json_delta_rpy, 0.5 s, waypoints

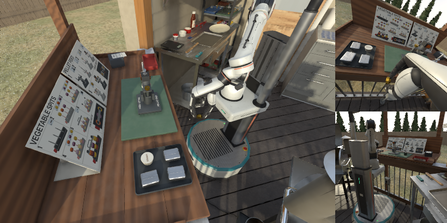R 479 242 1072, 11 20 -97, 86 -52 -1, 9, tips 20 45 176, 22 88 178, 10 64 89, -14 61 80, -31 59 73. Base. Camera 819 696 1649, -25 -66 -71, -94 35 0

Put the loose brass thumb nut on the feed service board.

{"arm": {"position": {"x": 114.1, "y": -52.8, "z": -14.7}, "rotation": {"roll": 6.4, "pitch": -5.0, "yaw": -0.3}, "grip": 0.00, "thumb": {"thumb_x": 1.0, "thumb_y": 10.1, "thumb_z": -2.1}, "index": {"index_x": 0.9, "index_y": -10.1, "index_z": -3.0}, "middle": {"middle_x": -0.1, "middle_y": -0.2, "middle_z": 0.0}, "ring": {"ring_x": -0.2, "ring_y": 0.3, "ring_z": -0.5}, "little": {"little_x": 0.6, "little_y": 0.0, "little_z": 0.1}}, "base": {"forward": -0.1, "left": -0.1, "turn_left": 0.0}}
